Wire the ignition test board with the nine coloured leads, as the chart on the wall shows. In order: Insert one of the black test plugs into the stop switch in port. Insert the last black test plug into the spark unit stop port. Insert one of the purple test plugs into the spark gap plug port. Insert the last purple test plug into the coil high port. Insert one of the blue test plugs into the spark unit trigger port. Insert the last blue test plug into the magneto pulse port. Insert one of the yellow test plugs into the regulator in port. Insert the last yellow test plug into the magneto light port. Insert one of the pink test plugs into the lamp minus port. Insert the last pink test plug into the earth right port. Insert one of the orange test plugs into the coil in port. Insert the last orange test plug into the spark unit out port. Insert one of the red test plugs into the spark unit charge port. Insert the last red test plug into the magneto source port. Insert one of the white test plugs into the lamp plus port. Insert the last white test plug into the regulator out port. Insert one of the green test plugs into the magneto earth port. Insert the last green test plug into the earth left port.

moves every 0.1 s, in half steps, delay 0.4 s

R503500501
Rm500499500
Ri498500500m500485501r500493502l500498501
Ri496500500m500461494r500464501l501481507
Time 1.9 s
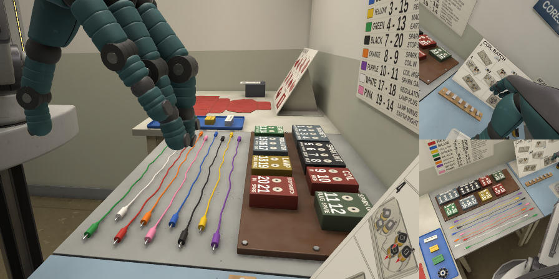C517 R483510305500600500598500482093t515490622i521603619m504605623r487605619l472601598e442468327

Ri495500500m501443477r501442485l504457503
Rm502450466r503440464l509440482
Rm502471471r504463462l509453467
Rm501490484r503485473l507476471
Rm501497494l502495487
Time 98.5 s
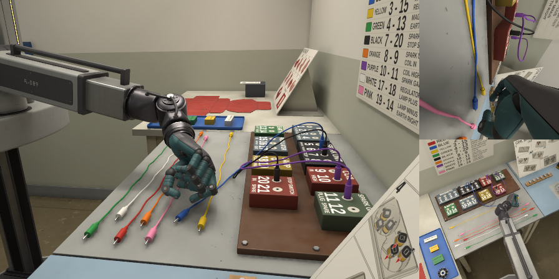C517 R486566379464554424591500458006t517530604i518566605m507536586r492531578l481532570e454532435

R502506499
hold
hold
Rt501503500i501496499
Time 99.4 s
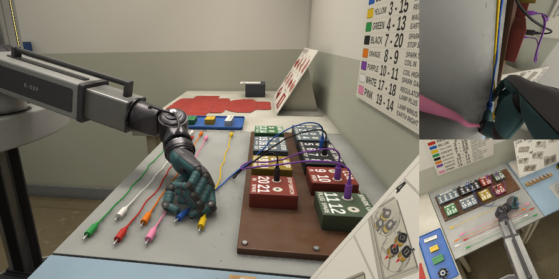C517 R485574378463554424590499456006t517530604i518566605m507536586r492531578l481532570e455539435

Rt501502500i501495499
Ri501495499
Rt500502500
R499506498t500503500i501495498
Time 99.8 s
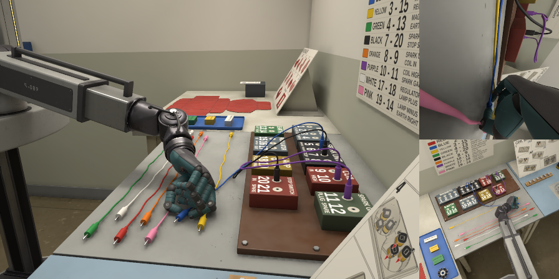C517 R486574378463554424590499456000t517535604i518564605m507536586r492531578l481532570e455539435

Ri501495498
Rt500499500i500497499
Rt501500499i501497498l501500500
Rt501502498i501494497m500499497r500499496l501500497
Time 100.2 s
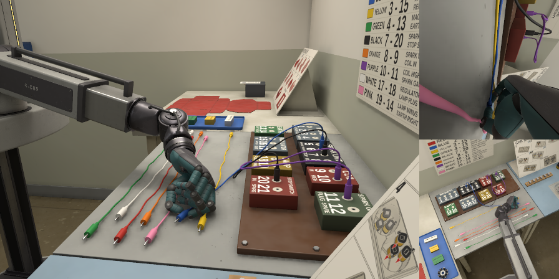C517 R486574378463554424590499456000t517536604i518562605m507536586r492531578l481532570e455539435

Rt501505497i501493496m500498496l502499496
Ri501493497m500498496r500499496
R500502500m500498496r500499496l502500496
R500494500m500498496r500499496l502500496
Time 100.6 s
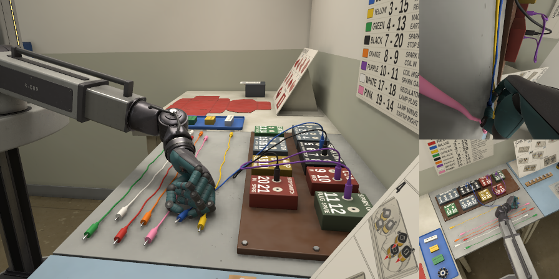C517 R486574378463554424590499456000t517537604i518562605m507536586r492531578l481532570e455539435

R500486500t501505498i501494497m500499496r500499496l501499496
R501480497t501505498i501495498m500499496r500499496l501499496
R502478499t500503499i500497499m500499496r500499496l500500496
R502474499t500502499i500498499r500500496l500501498
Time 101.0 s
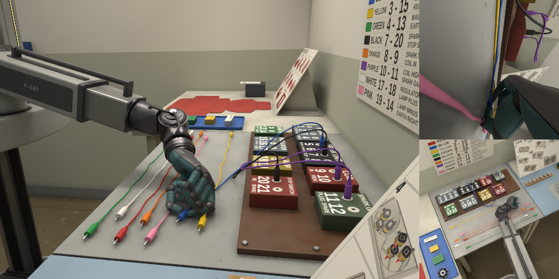C517 R486574378463554424590499456000t517537603i519560604m507534582r492530573l483531566e455539435

R500478500m500501498l500501501
hold
Rm500501500r499500500l501500502
hold
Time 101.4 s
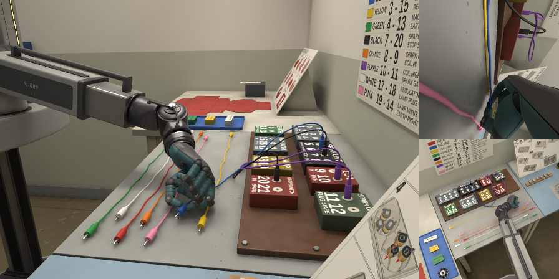C517 R486570378463554424590500456000t518537604i519559604m507532577r492529569l483530560e455536435

hold
R509488520505500498500
R517472543514500496500m500500502r500501500l501500502
R524462562521498493500
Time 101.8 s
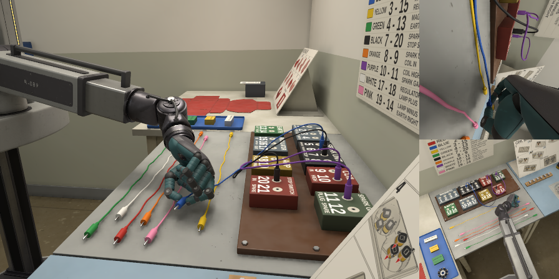C517 R485567378463554424590500456000t517537603i519560604m507533575r492529568l483531560e454533435

R527460573524498491500
R532466584529498491500i501496498
R539478590531498490500t501503499m500500498r500500497l501500500
R543486595533498489500t501504498m500500497r500499496l501500498
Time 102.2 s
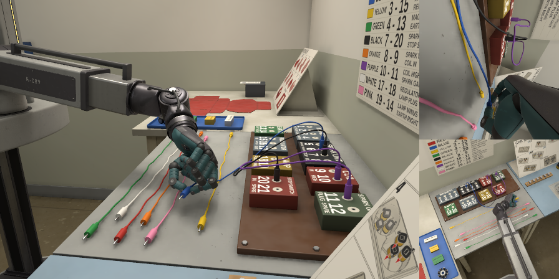C517 R488564385465559428590501456000t517537603i519560604m507533576r492530569l483531561e455529438

R546492596533498489500t501505498i501495498m500500496l501500497
R547494593533498489500i501495497m500500496r500500496
R551494593535498490500r500500496l500500498
R554494590535496490500t501506497i501494497m500500498
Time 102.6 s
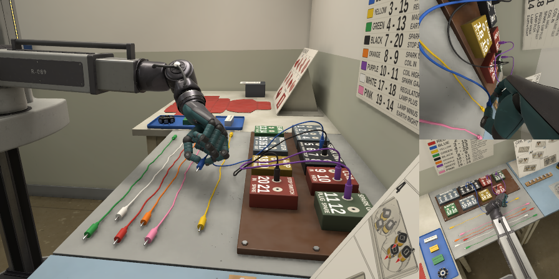C517 R495558405471576442591503459000t517537604i519559604m507533576r492530569l483531561e458517447

R558496588534496489500
R562496588534498489500
R566496586534498489500
R569496583534498489500
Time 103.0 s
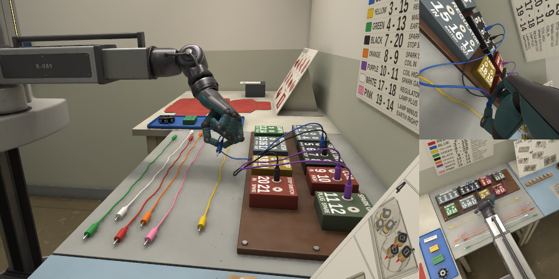C517 R505557426477589461592507462000t518537604i519559604m507533571r492529565l483531557e464510455

R572496579534498489500
R575494573534496489500
R581494571536496488500
R584496567536498488500
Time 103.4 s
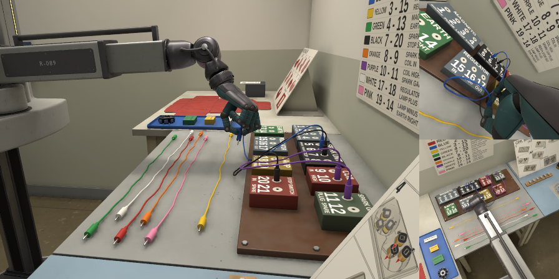C517 R519556447485598484594509466000t518537604i519559604m507533571r492529564l483531557e473506462

R586496564534498489500
R592494557534498487500
R594496552534498487500
R595496544534498489500
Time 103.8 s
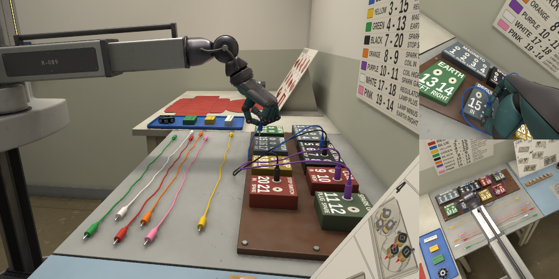C517 R535555464492599508595510471000t518537604i519559604m507533571r492529564l483531557e484505465

R596496537533498489500
R590498529530500488500
R578500521526500490500
R553510511518500492500
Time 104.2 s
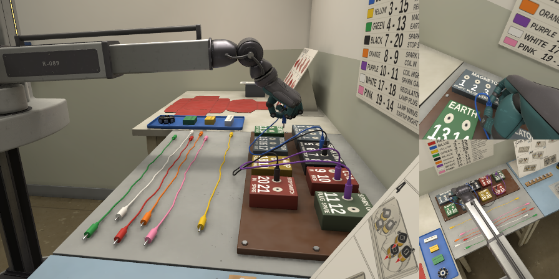C517 R555554479499595532596509475000t518537604i519559604m507533571r492529564l483531557e500506467

R529518502511500495500
R512514497
Rt500504498i500496498
R499500498t500503499i500498499m500500502r499501500l501500502
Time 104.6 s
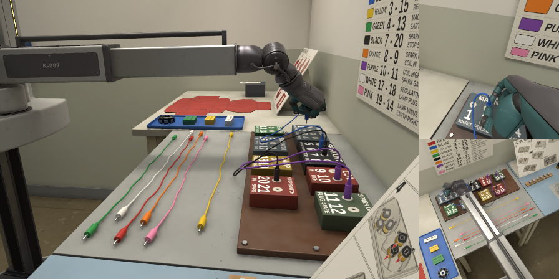C517 R573553486504586550597508478000t518537604i519559604m507533571r492529564l483531557e516510465

Rm500500504r499501502l501500504
Rm500500505r499500503l501500505
Ri500497498r500500503
hold
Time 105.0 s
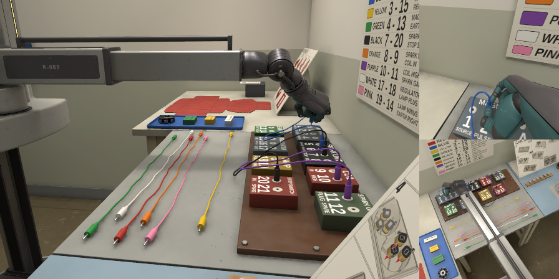C517 R575555486505585553597508478000t517537604i519559604m507533571r492529564l483531557e519514464

Rm500501502l501501502
hold
hold
R501504497504500498500
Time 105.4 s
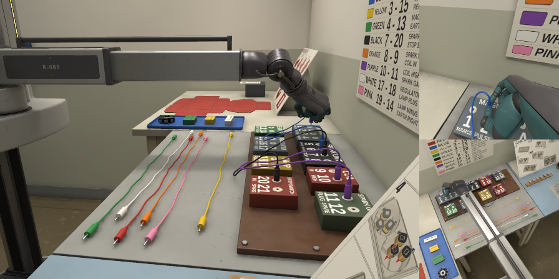C517 R575555487505585553597508478000t517537604i519559604m507533576r492529569l483530561e519514464

R503508497508500498500
R503510497508500498500
R501512497
R499512498
R499510498
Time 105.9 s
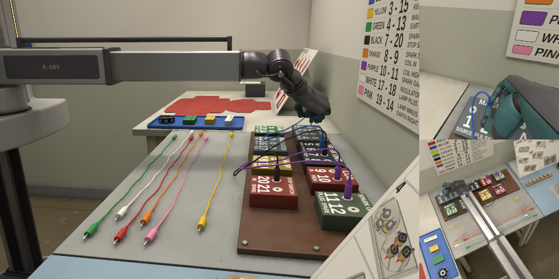C517 R575556487506584554597507478000t517537604i519559604m507534577r492530569l483531562e519514463

R499506498
hold
hold
R502500499498500501500t501505497i501495497r499500500l500500502
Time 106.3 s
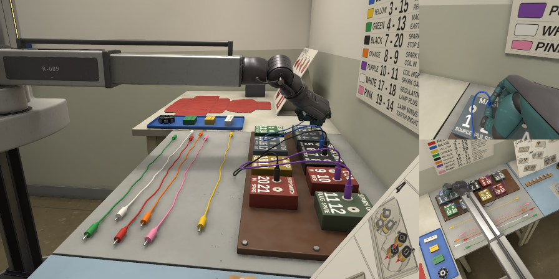C517 R575558486506582556597507479000t517537604i519559604m507534577r492530569l483531562e519517462

R502500499496500502500t501509495i502491495m500500499r499500498l501500500
R501500497t501510495i502490495m500499496r500500496l501500498
R501500497l501500497
R501504497m500499496r500500496l501500497
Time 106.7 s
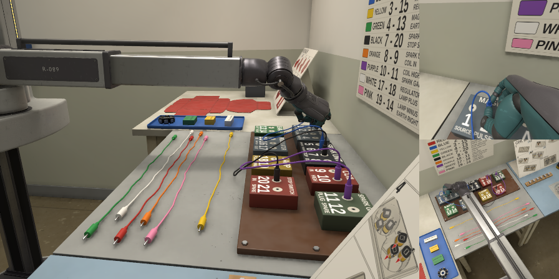C517 R575559486506582556597507479000t517537604i519559604m507534577r492530569l483531562e519518462

R502508499t501511494m500500496r500500496
R502512499t501513492i502489493
R502514499t502515491i503487492l500500499
Rt502517489i503486490
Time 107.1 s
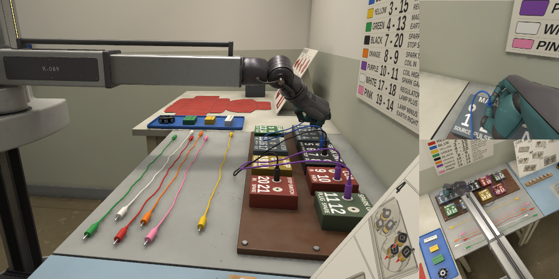C517 R575559486505583555597508479000t518537604i519558604m507533574r492530567l483531560e520517462

Rt502519488i503484489
Rt502521486i504484488l501500500
Rt502522485i504483488
Rt502522484r499499499
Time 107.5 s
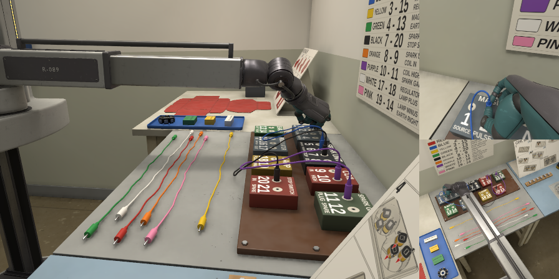C517 R576561486506583555597508479000t518537604i520558603m507533570r492529565l483531557e520519462

R501510497
R501514497
R504518498
R504520498
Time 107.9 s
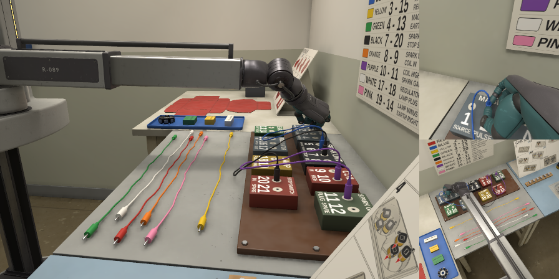C517 R575561486506583555597508479000t518537604i519557603m507533570r492529564l483531557e520519462

R502518499498500501500
hold
hold
R502506499t501521484i503485490
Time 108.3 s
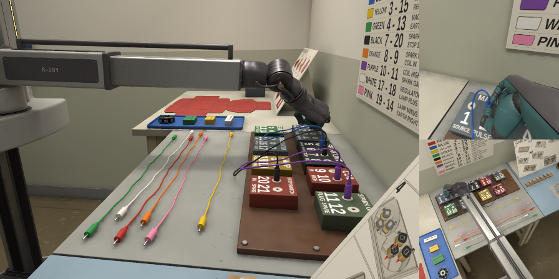C517 R575561486506583555597507479000t519537604i519557602m507533570r492529564l483531557e520520462

R501502497t501519486i503487492
R501498497t500518487i502488493
R499494498t500517487i502489494
R499494498t501516488
Ri501489494
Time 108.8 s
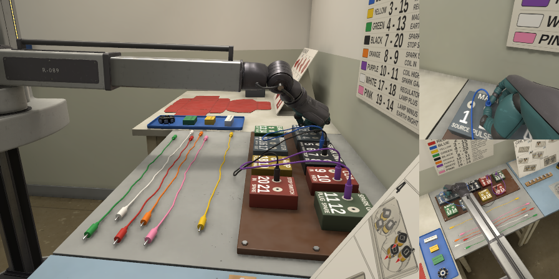C517 R575563486506584554597508478000t519537604i520556602m507533570r492529564l483531557e520521463

hold
Rt502515489i501490494
R501496497
hold
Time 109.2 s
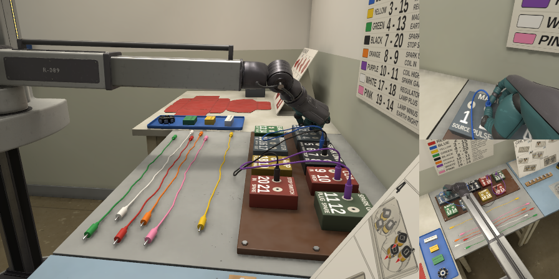C517 R575562486505584554597508478000t517537605i520557603m507533570r492529564l483531557e519520463

hold
hold
hold
hold
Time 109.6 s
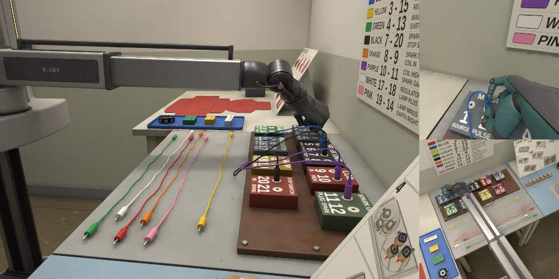C517 R575562486505584554597508478000t516538604i527556604m507533570r492529564l483531557e519520462

Rt505514490i495490493
hold
hold
Rt503510492i501495497
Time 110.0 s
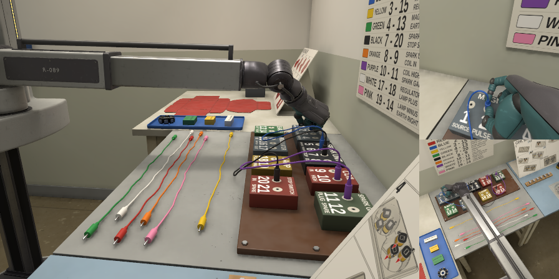C517 R575562486505584554597508478000t516538604i527556604m507533570r492529564l483531557e519520462

Rt503512491i502494496
Rt501506496i501497498r500500499
R499500498t499500500i500499500r500500501l500500501
Rt499499500i499500500r499500500l499500500
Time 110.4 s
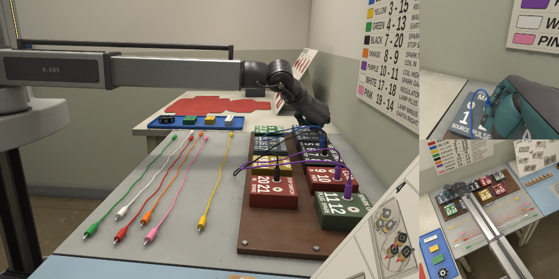C517 R575562486505584554597508478000t518538604i519557604m507533570r492529564l483531557e519520462

Rr499500500l501500500
Rt500499500i500501500r500500499l501500500
Rt500498500l501500500
Rt500495500i499505501m500500501r500500501l500500501
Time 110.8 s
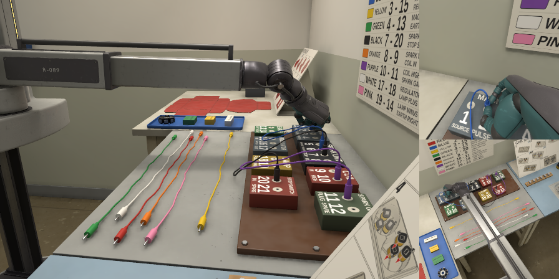C517 R575562486506584555597508478000t518537604i519558604m507533570r492529565l482531557e519520462

Rt500493501i498508501m500502505r500501507l500500502
Rt500495501i499507501m499501510r500501506l500501508
Rt500498499i500503500m499502512r500502509
R496488495t500500499r500502507l500501507
R487468491i500499500m500501503r499501506l500501506
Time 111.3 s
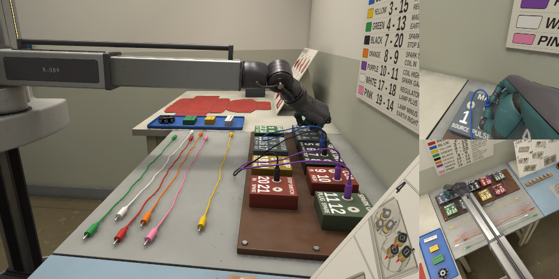C517 R575562486506584554597508478000t518533604i518562605m507533571r492529565l482530557e519520462

R481444487m500501503l500501506
R476428487m500501503
R465430496
R450448512497498499500m500501502
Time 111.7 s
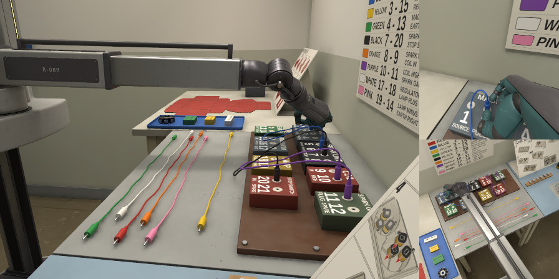C517 R575560485505584554597508478006t518530604i518567605m506535583r492531575l482531565e519519462

R432474525494496501500
R418502533494496501500
R411520536494496501500
R411532536494494501500
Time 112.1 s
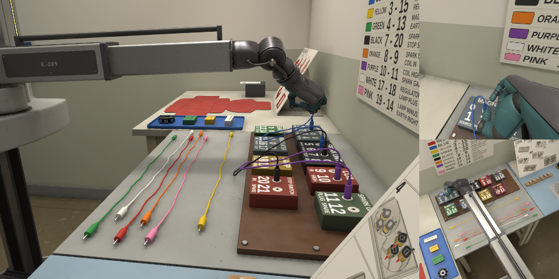C517 R568546484506584554597507478006t518530604i518566605m506536586r491531578l482532570e513507461

R412542534492494502500
R415548535492496502500
R418550533494496501500
R420552532494496501500
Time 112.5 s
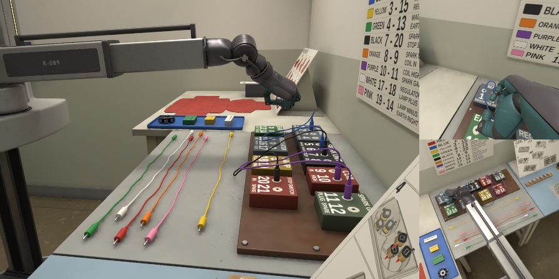C517 R550547491505587550598506481006t518530604i518566605m506536586r491531578l482532570e497505468

R426548530494496501500
R433542526495496502500
R446534521496496502500
R458528515496498502500
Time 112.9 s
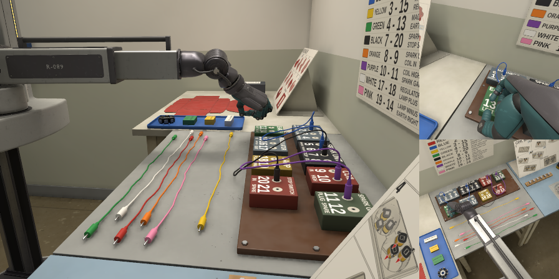C517 R531558499504589545598504483006t518530604i518566605m506536586r491531578l482532570e478513475

R474518510
hold
hold
hold
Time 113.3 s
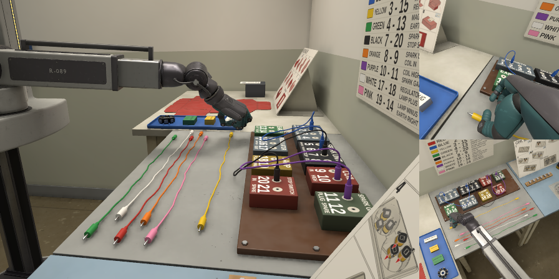C517 R517567504503591542599504485006t518530604i518566605m506536586r491531578l482532570e464520481

hold
R500518500496500495500
R500538500494500492500
R502542499497500493500
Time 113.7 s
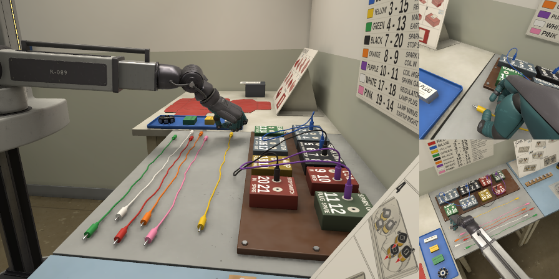C517 R515568505502591541599504485006t518530604i518566605m506536586r491531578l482532570e461522483

R502534499
R502520499
R499510498
R499510498498500501500t499503501i500497501
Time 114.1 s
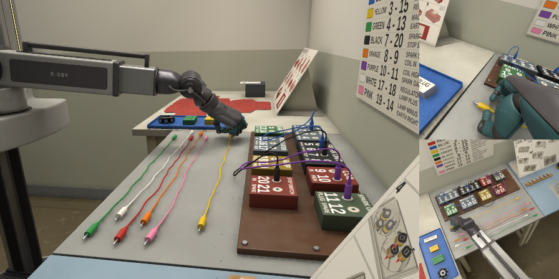C517 R515574505505592538599500485006t518530604i518566605m506536586r491531578l482532570e459525484

Rt499504501
Ri500496500
Ri500496500
Rt498502501i500496500
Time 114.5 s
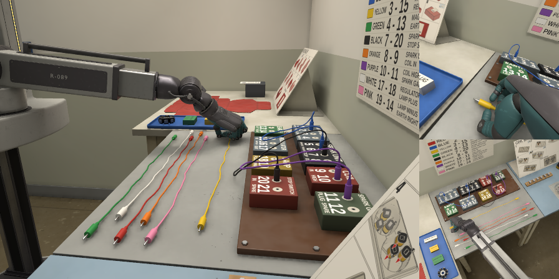C517 R515576505507592538599499485006t518530603i518565604m506536586r491531578l482532570e459529484

R502508499t499502501i501496500
Rt498503501i500498500
Rt499500500
Rt499503499i501496498m500499497r501499497l501500498
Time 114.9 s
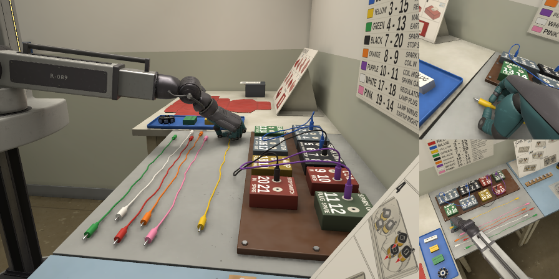C517 R515576505507592538599499485000t519534603i519560604m506536586r491531578l482532570e459529484

Rt499506497i501493496m500498496r501499496l501499496
R502502499m500498496l502499496
R502496499t499507498i501492496m500498496r500499496l502499496
R502486499m500498496r500499496l501500496
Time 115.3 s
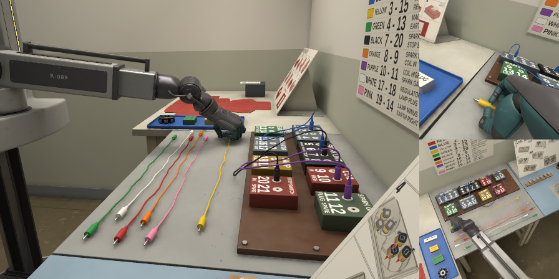C517 R515576505506592538599499485000t519535603i519558603m506536586r491531578l482532570e459529484

R502478499t500505497i501494497m500499496r500499496l501499496
R501476497t500503497i501496498m500499496r500499496l501499496
R499474498t500502498i500497499m500499496r500499496l500500497
R499478498i501497498m500499496r500499496
